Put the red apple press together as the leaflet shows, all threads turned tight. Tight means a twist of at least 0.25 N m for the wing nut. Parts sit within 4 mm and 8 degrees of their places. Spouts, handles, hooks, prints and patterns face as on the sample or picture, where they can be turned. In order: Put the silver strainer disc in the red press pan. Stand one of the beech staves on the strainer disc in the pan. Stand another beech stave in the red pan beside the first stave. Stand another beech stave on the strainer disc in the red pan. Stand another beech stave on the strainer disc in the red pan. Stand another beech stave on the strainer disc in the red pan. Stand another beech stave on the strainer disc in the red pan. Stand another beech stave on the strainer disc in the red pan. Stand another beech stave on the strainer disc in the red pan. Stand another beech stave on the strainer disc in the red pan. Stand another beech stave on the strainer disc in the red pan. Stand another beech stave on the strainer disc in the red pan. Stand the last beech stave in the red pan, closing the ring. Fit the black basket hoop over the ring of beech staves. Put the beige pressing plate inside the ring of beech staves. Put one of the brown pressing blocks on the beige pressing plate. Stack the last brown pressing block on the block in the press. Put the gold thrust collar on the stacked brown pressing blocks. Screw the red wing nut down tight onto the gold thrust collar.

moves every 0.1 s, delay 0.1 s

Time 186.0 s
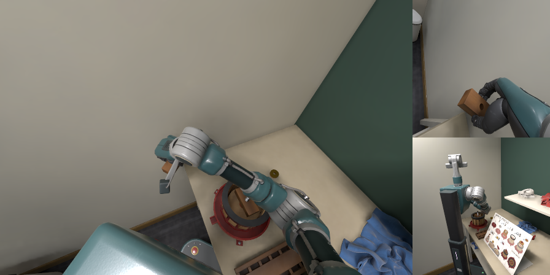C553 R472623316509598518411499546034t515521624i524570625m506570625r490543556l478542551e558614273

hold
hold
Re505494505
R499499500e515481514
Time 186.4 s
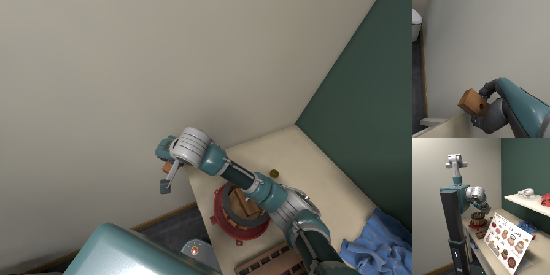C553 R472624316509598518411499546034t515521624i524570625m506570625r490543556l478542551e558614273

Re522470520
R500499500500501500500e523464522
Re520462521
R499499499e518460520
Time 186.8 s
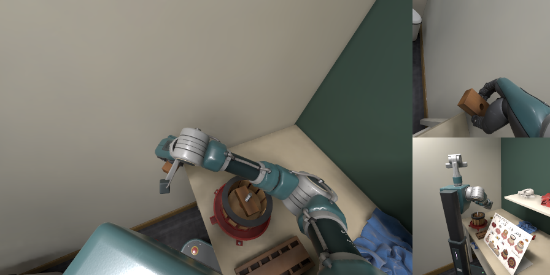C553 R472624316509598518411499546034t515521624i524570625m506570625r490543556l478542551e565604280

R499499500t501529492e515459519
Re512459517
Re509457516
Re507456514
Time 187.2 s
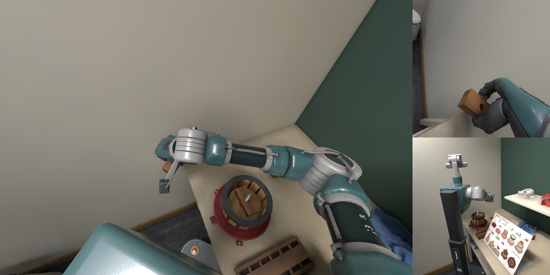C553 R472624316509598518411500546034t514521624i524570625m506570625r490543556l478542551e572583289

R499499499e505457512
Re502469508
R499499499
hold
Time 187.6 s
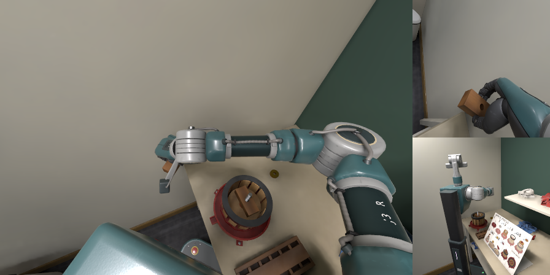C553 R472624316509598518411500546034t513521624i524569625m506570625r490543556l478542551e573570293

Rt504529491
hold
B498500499
B491498491
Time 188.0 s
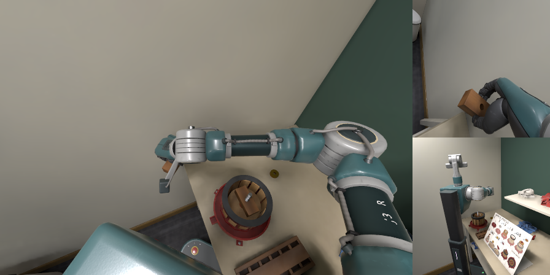C553 R472624316509598517411500546034t514521624i524570625m506570625r490543556l478542551e573570292

B477495477
B461492461
B449491449
B442490442
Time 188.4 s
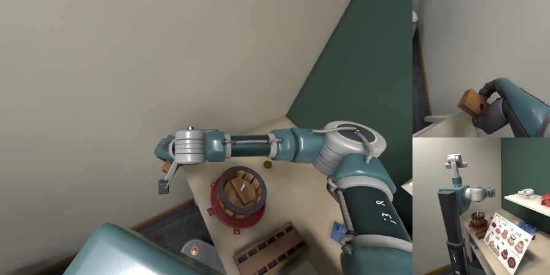C553 R472624314509598517411500546034t514521624i524570625m506570625r490543556l478542551e572570291

R499499499501500501500 B442490442
B449491449
R500501503500500500500 B462493461
B477496476
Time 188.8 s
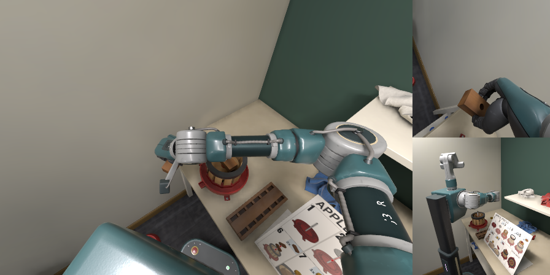C553 R472623317508598519411498546034t514521624i524570625m506570625r490543556l478542551e573571294

hold
hold
hold
hold
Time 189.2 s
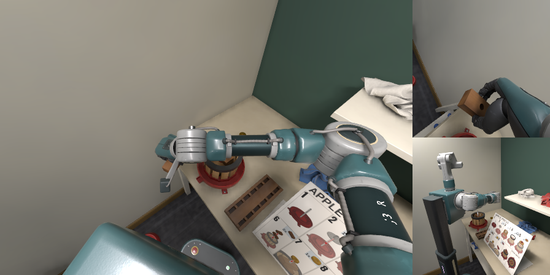C553 R472624316508598518411499546034t514521624i524570625m506570625r490543556l478542551e573571292

hold
hold
hold
hold
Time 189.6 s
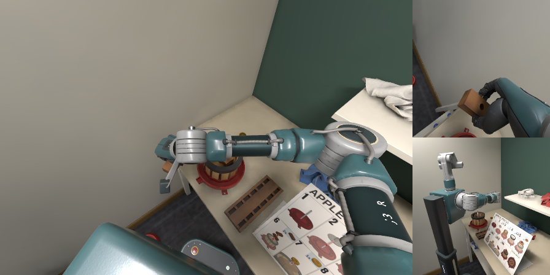C553 R472623316508598518411499546034t514521624i524570625m506570625r490543556l478542551e573571293

hold
R508497503500503500500
R518494507500506500500
R530490511500509500500
